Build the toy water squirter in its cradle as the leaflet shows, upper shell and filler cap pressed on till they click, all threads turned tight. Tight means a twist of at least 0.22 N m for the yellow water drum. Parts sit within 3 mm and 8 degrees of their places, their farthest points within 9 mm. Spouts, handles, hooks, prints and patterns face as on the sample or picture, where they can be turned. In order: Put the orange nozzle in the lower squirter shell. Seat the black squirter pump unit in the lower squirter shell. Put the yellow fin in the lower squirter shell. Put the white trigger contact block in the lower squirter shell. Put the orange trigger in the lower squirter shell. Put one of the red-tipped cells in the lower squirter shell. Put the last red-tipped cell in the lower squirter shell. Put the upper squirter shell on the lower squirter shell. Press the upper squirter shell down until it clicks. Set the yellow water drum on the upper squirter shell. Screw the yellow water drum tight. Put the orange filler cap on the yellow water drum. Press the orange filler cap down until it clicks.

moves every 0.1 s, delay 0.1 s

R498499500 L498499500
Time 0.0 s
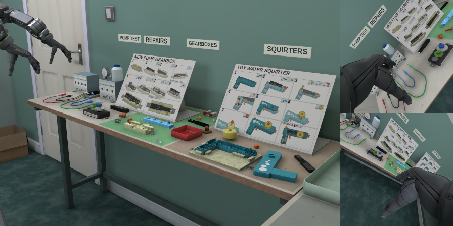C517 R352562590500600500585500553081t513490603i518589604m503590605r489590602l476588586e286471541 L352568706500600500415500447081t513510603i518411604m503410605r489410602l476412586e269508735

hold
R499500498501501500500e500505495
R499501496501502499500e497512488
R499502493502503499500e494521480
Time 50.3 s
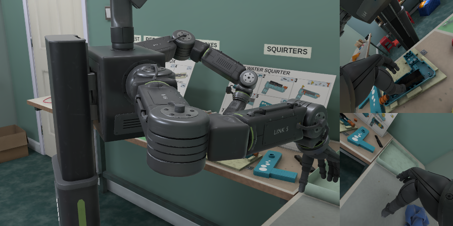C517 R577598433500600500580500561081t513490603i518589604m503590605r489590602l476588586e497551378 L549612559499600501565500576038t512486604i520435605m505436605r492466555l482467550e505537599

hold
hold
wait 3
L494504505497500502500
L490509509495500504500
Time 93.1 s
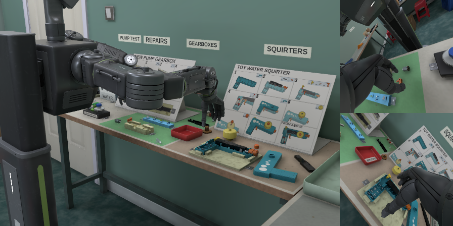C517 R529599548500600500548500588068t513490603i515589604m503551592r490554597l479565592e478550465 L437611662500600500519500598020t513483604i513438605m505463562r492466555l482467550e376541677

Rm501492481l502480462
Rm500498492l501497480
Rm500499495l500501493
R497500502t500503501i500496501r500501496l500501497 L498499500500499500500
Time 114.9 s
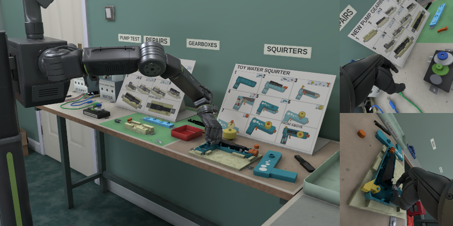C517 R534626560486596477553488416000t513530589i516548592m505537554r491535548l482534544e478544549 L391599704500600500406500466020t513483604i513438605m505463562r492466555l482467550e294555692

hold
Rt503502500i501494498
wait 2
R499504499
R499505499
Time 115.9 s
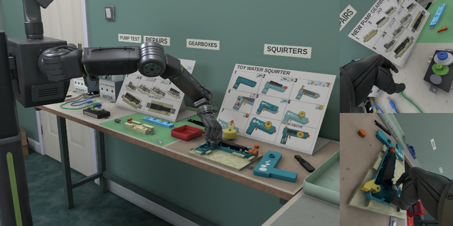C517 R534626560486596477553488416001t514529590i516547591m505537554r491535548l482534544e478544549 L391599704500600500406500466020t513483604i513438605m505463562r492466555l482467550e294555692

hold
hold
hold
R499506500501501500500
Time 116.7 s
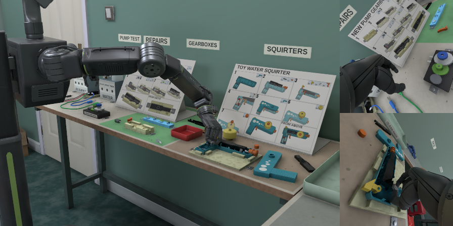C517 R534627560486596477553488416001t515529590i516547591m505537554r491535548l482534544e478545550 L391599704500600500406500466020t513483604i513438605m505463562r492466555l482467550e294555692

Rt500504499i500496499
hold
R497505498
hold
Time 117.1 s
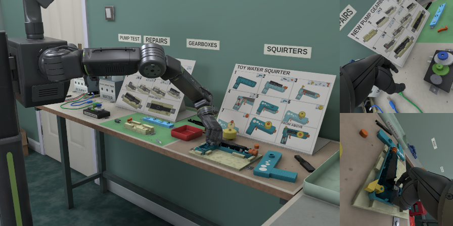C517 R534628560486597478553488416000t513529589i516547590m505537554r491535548l482534544e478545550 L391599704500600500406500466020t513483604i513438605m505463562r492466555l482467550e294555692

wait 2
R497506498
hold
R497507498
hold
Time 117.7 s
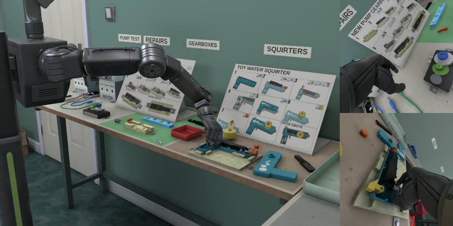C517 R534628560486597478553488416000t513529589i516547590m505537554r491535548l482534544e478545550 L391599704500600500406500466020t513483604i513438605m505463562r492466555l482467550e294555692

hold
hold
hold
Rt503503500
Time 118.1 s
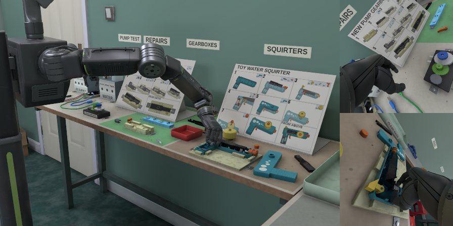C517 R534628560486597478553488416000t513529589i516547590m505537554r491535548l482534544e478546550 L391599704500600500406500466020t513483604i513438605m505463562r492466555l482467550e294555692

hold
hold
Rt501502500i500498500
Rt499500500i500499500
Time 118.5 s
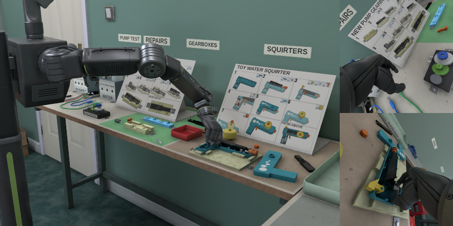C517 R534628560486597478553488416000t513529589i516547590m505537554r491535548l482534544e478546550 L391599704500600500406500466020t513483604i513438605m505463562r492466555l482467550e294555692

Rt500499500i500501500
Rt500498500i500502500
Rt501497501i500503501
R497506497t500496501
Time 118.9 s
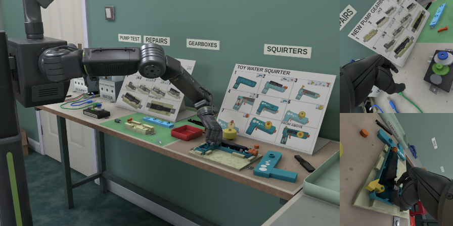C517 R534628561486597478553489416000t513530588i516548589m505537554r491535548l482534544e478546550 L391599704500600500406500466020t513483604i513438605m505463562r492466555l482467550e294555692

Rt500495501i499503501
Rt500494502i499503502
Ri499503502
Rt500493503i499504502
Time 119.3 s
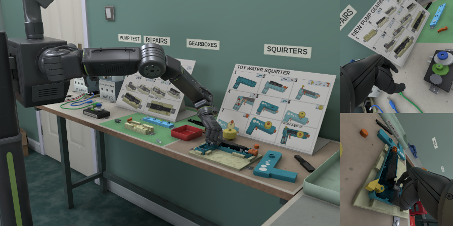C517 R534628560486597479553489416001t513529587i516549589m505537554r491535548l482534544e478546550 L391599704500600500406500466020t513483604i513438605m505463562r492466555l482467550e294555692

hold
Rt501492503
R497503498t501491503i499505502
R497498498
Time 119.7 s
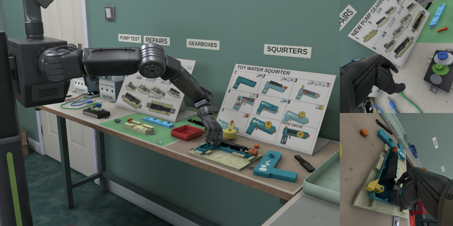C517 R534628560486597479553490416002t513529588i516549589m505537554r491535548l482534544e478545549 L391599704500600500406500466020t513483604i513438605m505463562r492466555l482467550e294555692

R497490498t501490503i499506503
R498485498t501491503i498504503m500499508r500499507l500498506e498487498
R499486497500500499500t501505499i500496499m500499507r500499506l500499505e499488499
Rt502517493i503486492m500500504r500500503l500500503
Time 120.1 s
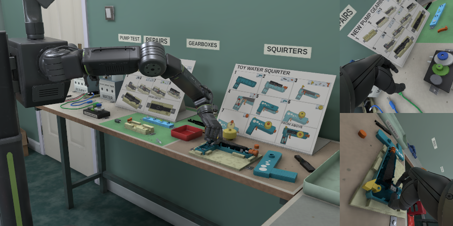C517 R534625560486597478553489416012t514520591i515553592m505536558r491534551l482533547e478542548 L391599704500600500406500466020t513483604i513438605m505463562r492466555l482467550e294555692

R499497499t500501500i500501500m500500503r500500503l500500502
Rt500499501i498504502m500500502r500500502
Ri496510505
hold
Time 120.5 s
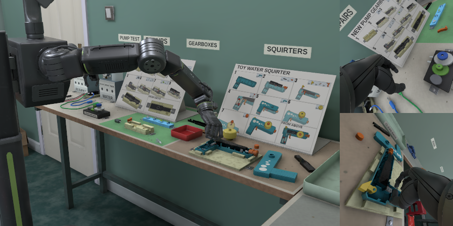C517 R534623560486597479553489416003t515527589i517549590m505536562r491534555l482533550e478541548 L391598704500600500406500466020t513483604i513438605m505463562r492466555l482467550e294555692

R500500499501500501500
R501502499502500503500
R501504499502500505500
R501505498503500506500
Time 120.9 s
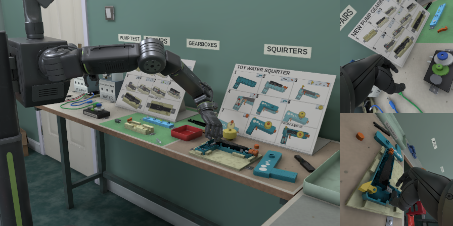C517 R534623560485597480553491416007t515526590i515554592m505536562r491534555l482533550e478541548 L391598704500600500406500466020t513483604i513438605m505463562r492466555l482467550e294555692

hold
hold
hold
hold
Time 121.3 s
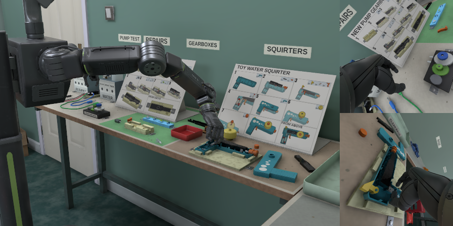C517 R534625560480596482553496415007t515526590i515554592m505536562r491534555l482533550e478543548 L391598704500600500406500466020t513483604i513438605m505463562r492466555l482467550e294555692

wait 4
R500504499500500502500
R500507499499500504500
R500507499
hold
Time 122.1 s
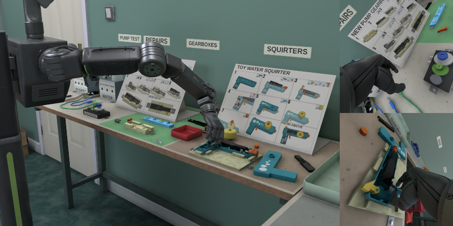C517 R534626560478596482553496416007t515526590i515554592m505536562r491534555l482533550e478545549 L391598704500600500406500466020t513483604i513438605m505463562r492466555l482467550e294555692

hold
hold
hold
hold
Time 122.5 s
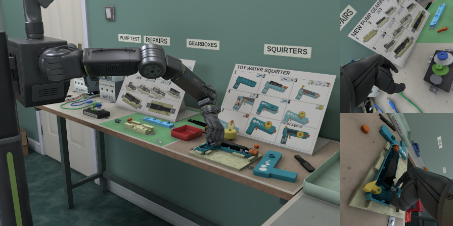C517 R534627560476595481553497416007t515526590i515554592m505536562r491534555l482533550e478546550 L391599704500600500406500466020t513483604i513438605m505463562r492466555l482467550e294555692

hold
hold
hold
R499501499501499500500
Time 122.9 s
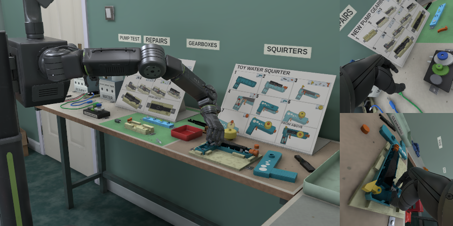C517 R534627560476595481553497416007t515526590i515554592m505536562r491534555l482533550e478546550 L391599704500600500406500466020t513483604i513438605m505463562r492466555l482467550e294555692

Ri500499500
R499503499
R499504499
hold
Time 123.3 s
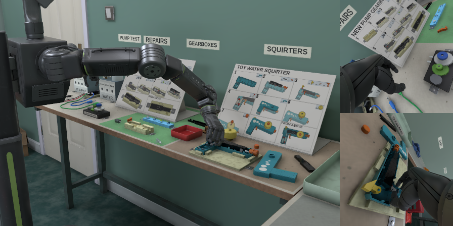C517 R534627559477596482554497416007t515526590i515553591m505536562r491534555l482533550e478546549 L391598704500600500406500466020t513483604i513438605m505463562r492466555l482467550e294555692

Rt500500501i500500501
R499503500500499500500
hold
hold
hold
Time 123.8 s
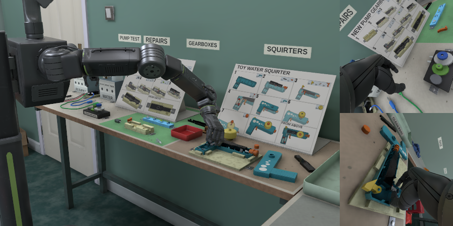C517 R534627560477596481555496416007t515526591i515554591m505536562r491534555l482533550e478546549 L391599704500600500406500466020t513483604i513438605m505463562r492466555l482467550e294554692

Ri500499502
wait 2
R499501500
R499499500
R499498499i500499502
R499499499
hold
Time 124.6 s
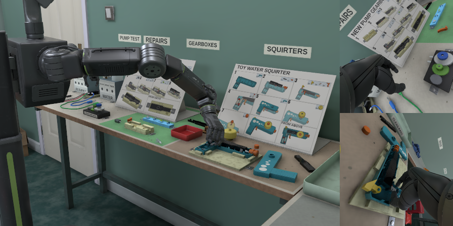C517 R534626560477596481555497416007t515526591i515554593m505536562r491534555l482533550e478545549 L391599704500600500406500466020t513483604i513438605m505463562r492466555l482467550e294555692

Ri500499500
hold
hold
Ri500499499
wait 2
Ri500499499
